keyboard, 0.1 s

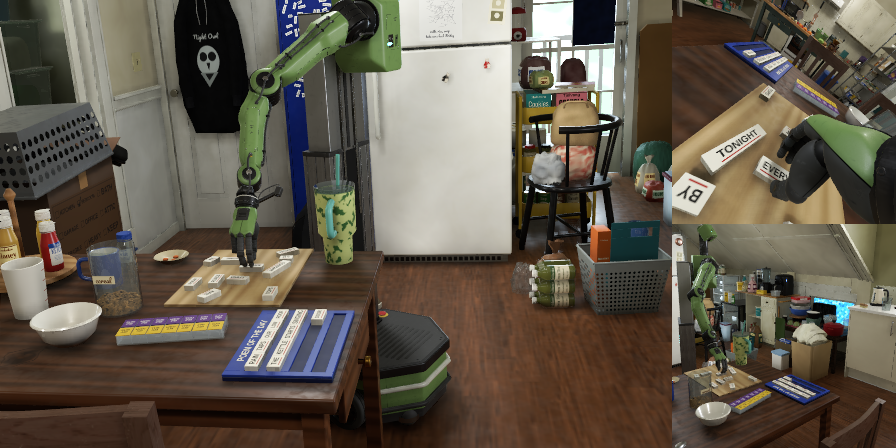R -271 612 1811, 0 100 1, -18 1 -98, 33, tips 15 23 124, 24 71 125, 6 71 125, -10 40 66. Base. Camera 653, -2 28 96, 100 7 0

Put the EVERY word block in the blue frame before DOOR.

> f4
